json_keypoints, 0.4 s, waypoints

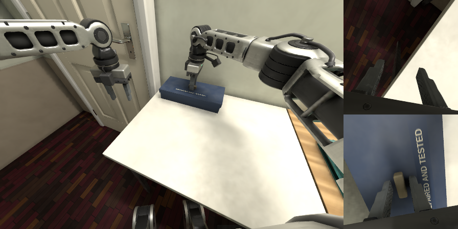R 604 -164 72, 0 1 -100, -87 48 0, 28. L 506 152 103, 0 0 -100, -18 -98 0, 55. Base. Head -6 46. Camera 120 -9 381, 69 -7 -72, -11 -99 0
{"right": {"points": [603.3, -165.1, 192.2, 624.8, -175.8, 72.1, 582.5, -152.3, 72.2]}, "left": {"points": [505.9, 151.9, 223.5, 499.8, 115.0, 103.5, 513.0, 188.4, 103.4]}, "base": [0.0, 0.0, 0.000], "head": [-0.106, 0.802]}

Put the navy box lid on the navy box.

{"right": {"points": [602.0, -164.7, 220.6, 623.3, -175.8, 100.6, 581.0, -152.4, 100.7]}, "left": {"points": [505.7, 152.1, 223.5, 499.7, 115.0, 103.6, 513.2, 188.3, 103.4]}, "base": [0.0, -0.1, 0.000]}
